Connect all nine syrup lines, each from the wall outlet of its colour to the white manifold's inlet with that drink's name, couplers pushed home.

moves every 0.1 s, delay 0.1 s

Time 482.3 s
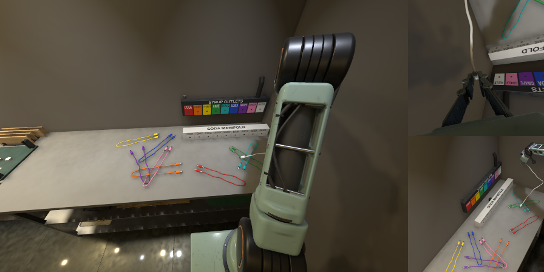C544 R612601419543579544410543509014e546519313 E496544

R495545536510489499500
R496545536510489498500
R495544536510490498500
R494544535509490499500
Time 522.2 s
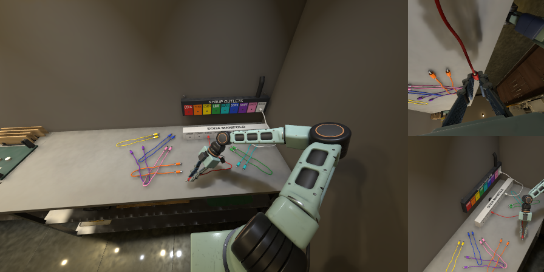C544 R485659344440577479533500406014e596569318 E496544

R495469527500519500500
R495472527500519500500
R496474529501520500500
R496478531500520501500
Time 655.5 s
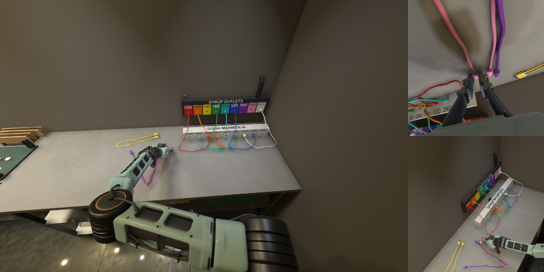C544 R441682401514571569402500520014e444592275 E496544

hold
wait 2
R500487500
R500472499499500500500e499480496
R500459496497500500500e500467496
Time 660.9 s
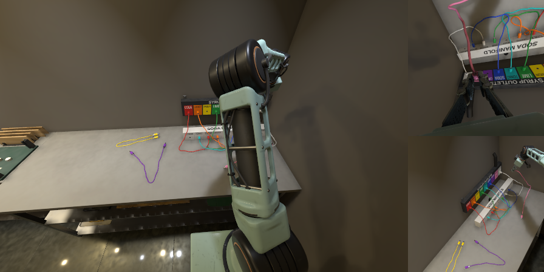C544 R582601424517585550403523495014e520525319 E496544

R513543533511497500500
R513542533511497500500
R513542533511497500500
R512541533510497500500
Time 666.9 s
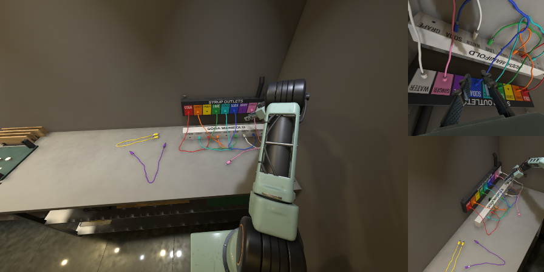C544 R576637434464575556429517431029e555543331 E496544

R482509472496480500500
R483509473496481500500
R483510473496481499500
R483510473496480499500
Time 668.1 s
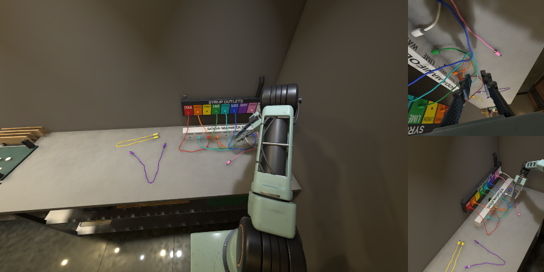C544 R554651399443582501509507401029e552547335 E496544

R485514476498481497500
R486516476498481497500
R486518477498480497500
R486519478499480497500
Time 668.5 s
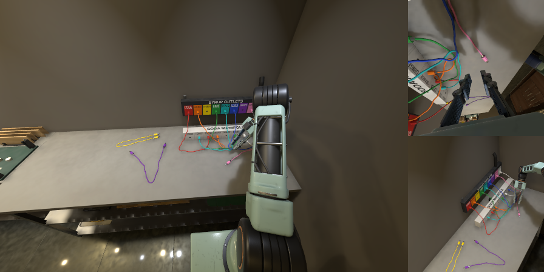C544 R548657389449585483538504407029e547549337 E496544

R487519479499481497500
R489518480499483497500e482505504
R492517486499486497500
R495514493500490498500
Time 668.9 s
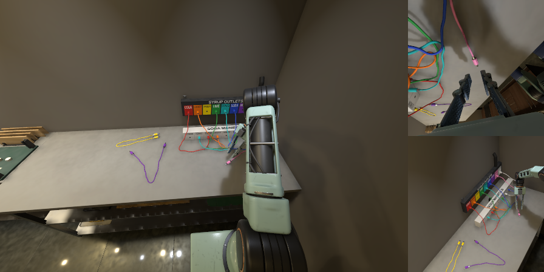C544 R543665380459586470560501420029e540551338 E496544

R498508497500495499500
hold
hold
hold
R502512501
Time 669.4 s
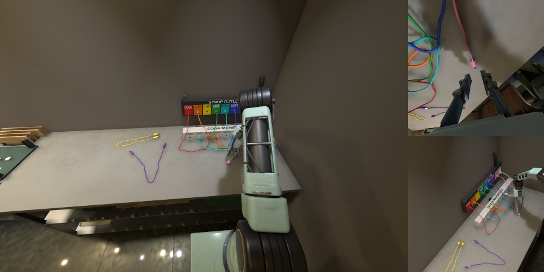C544 R543667380461587468564500423029e539552339 E496544

R503523503500501500500
R503526503
R502522502500501500500
R501518500
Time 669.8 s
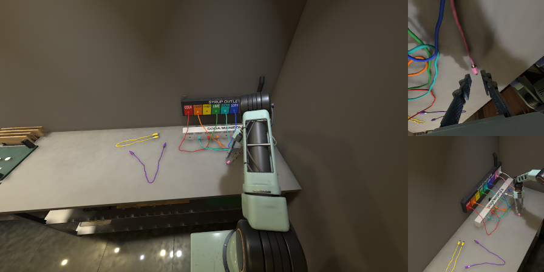C544 R544676380461586468563500422029e542559342 E496544

R500514500
R500508500
hold
R500500500
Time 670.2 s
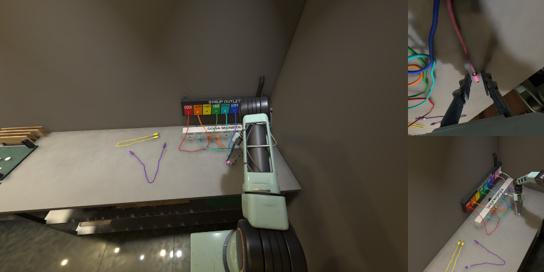C544 R544681380461586468562500422029e542562342 E496544

R500500500500500500470
hold
hold
hold
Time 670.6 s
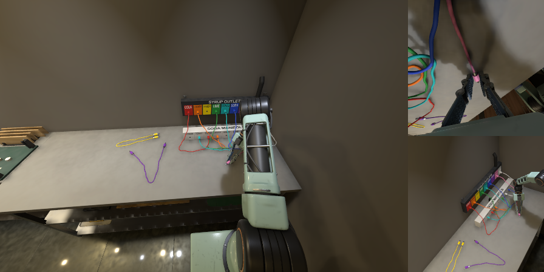C544 R544681380461586468562500422015e542562342 E496544

hold
hold
hold
hold
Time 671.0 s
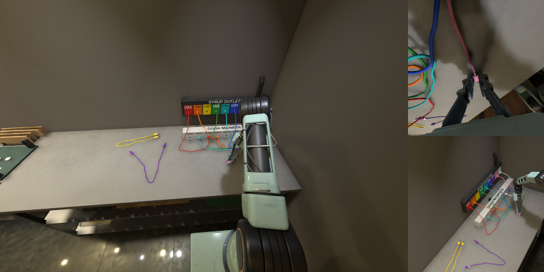C544 R544681380461586468562500422014e542562342 E496544

R500491500500505500500
R499481500500510500500e498481494
R499475502501514500500e498475491
R498476504500516500500
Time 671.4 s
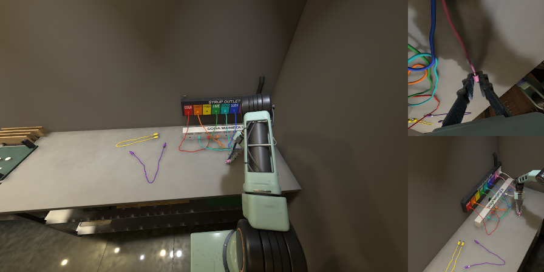C544 R543675381457587475552501414014e542555340 E496544

R499480506499518500500
R499483507500518500500
R498486507500518500500
R497488508500519500500
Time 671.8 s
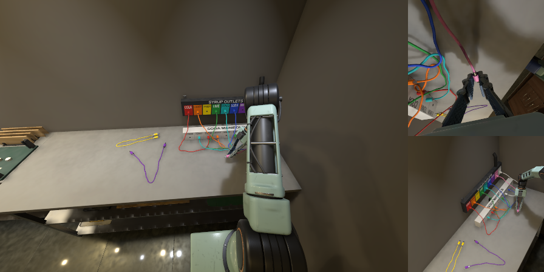C544 R543667384452587487527500404014e542547336 E496544

R497489509500519501500
R498489509500518501500
R498490509500518500500e494487493
R497490510500519500500e492486492
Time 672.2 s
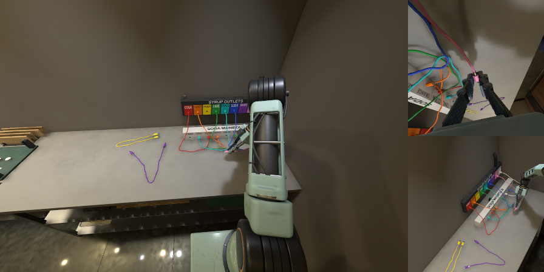C544 R542662388450586501499500400014e542541333 E496544

R497490509500519500500e493486491
R499490509500518500500
R498491510500518500500
R497492510500518500500
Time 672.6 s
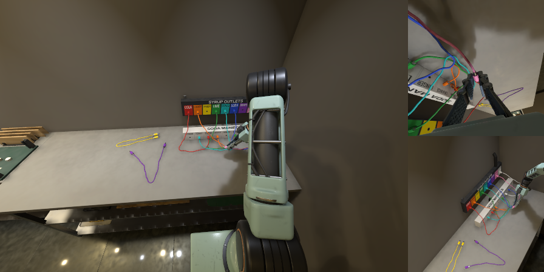C544 R541658392452587514471500404014e539535329 E496544

R498493510500519500500
R498493510500519500500
R497494511500518500500
R497495511500518499500
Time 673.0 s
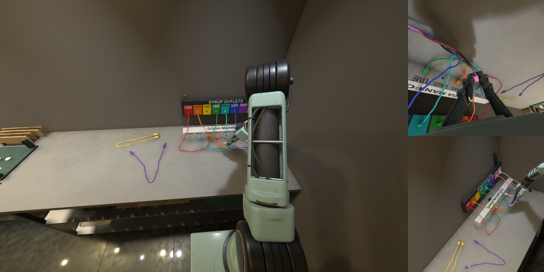C544 R540655397458587527445500416014e536530326 E496544

R498496512500519500500
R498497512500519500500e487494495
R497498513500519500500e486496496
R496499513500518500500e487497497
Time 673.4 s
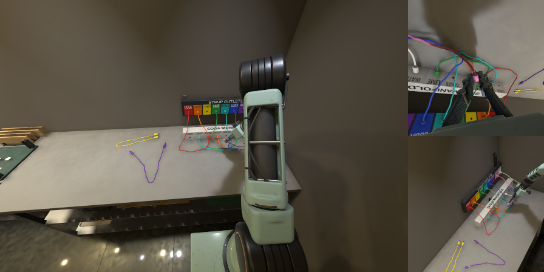C544 R539654402468587538424500435014e531528323 E496544

R497502513500518500500e487499499
R498504514501518500500
R497508516501519500500
R497511517500519500500
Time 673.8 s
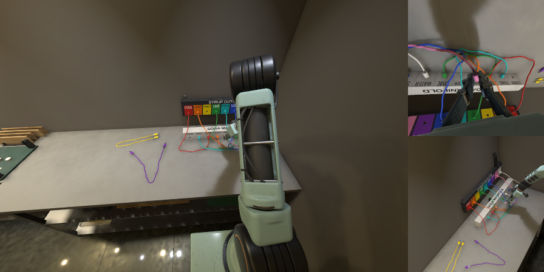C544 R537656408479587545409500459014e526529324 E496544

R498518519500518499500
R498524521500516499500
R498530521500514500500
R498531520501512500500
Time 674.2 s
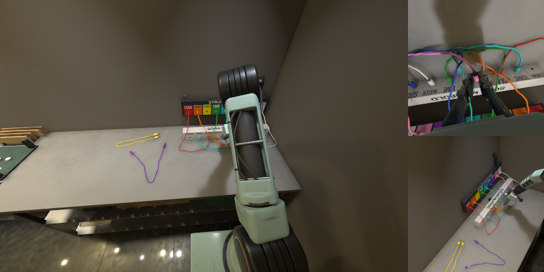C544 R537666417491587548402500482014e520537330 E496544

R499528517501509500500
R501522513500507500500e494522512
R509512508500504500500e498514508
R516504504
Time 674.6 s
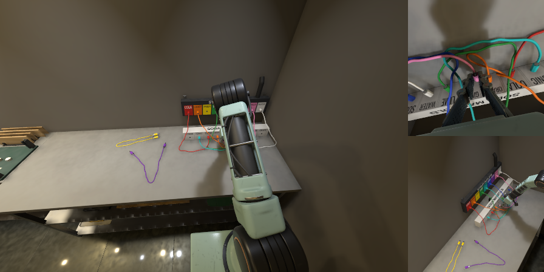C544 R538676422497587549400500493014e519546335 E496544

R520499501
R519500501
R511500501
R504500500
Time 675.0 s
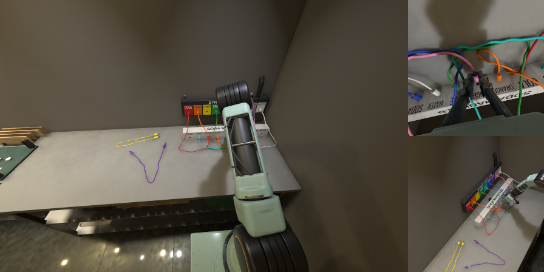C544 R545676423496587549400500493014e522547336 E496544

hold
hold
hold
R501501503
R501502506
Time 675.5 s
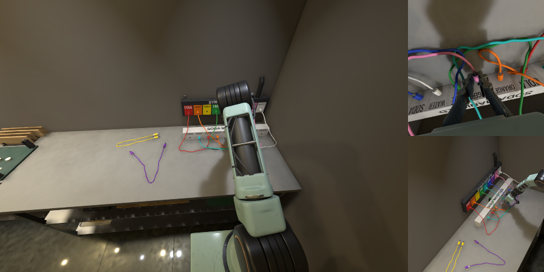C544 R545676423496587549400500493014e522547336 E496544

R500501508
R499500509
R499500510501500500500
R499500510
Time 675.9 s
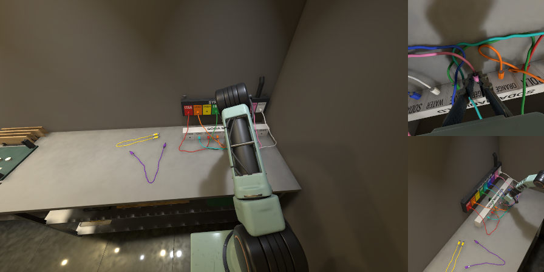C544 R545676427496587549400500493014e522550338 E496544

R500499507501500500500
hold
hold
R499498509
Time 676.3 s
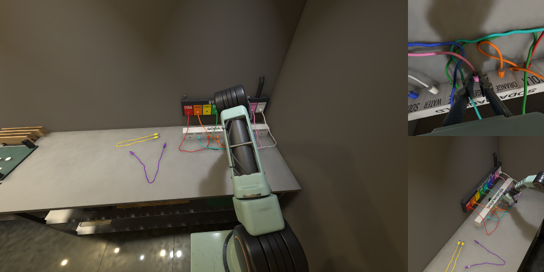C544 R545676428496587549400500492014e521551338 E496544

R499497513
R499496515502500500500
R498496517504501500500
R498496519
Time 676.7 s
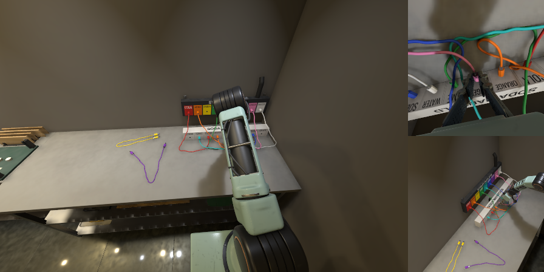C544 R544676430496587548400500492014e520553339 E496544

R498496520505500500500
R499496518
R499496517
hold
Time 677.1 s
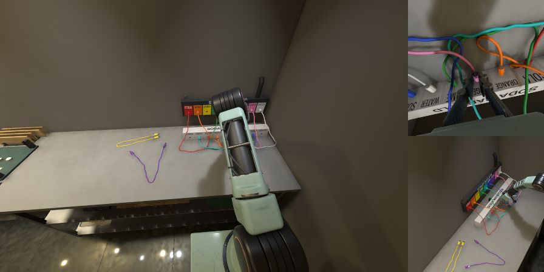C544 R544676431496587549400500492014e520554340 E496544

hold
R499498516
R498499514
R499500509503500500500
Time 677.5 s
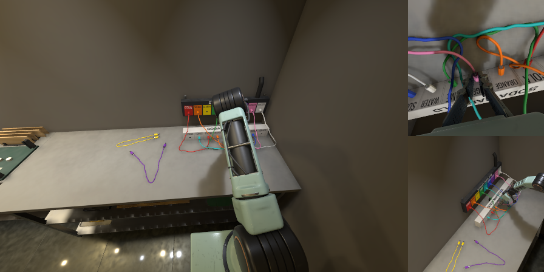C544 R544676431496587549400500492014e521553340 E496544

R499500504501500500500
R499500501500500500500
R499500499499500500500
hold
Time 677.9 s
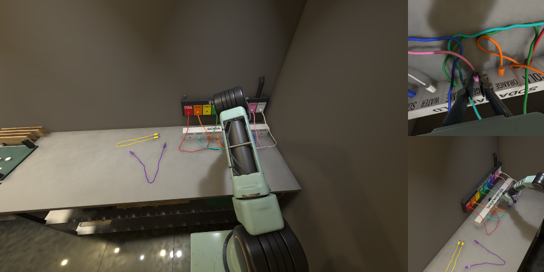C544 R544676430496587549400500492014e521552338 E496544

hold
R500500499499500500515
hold
hold
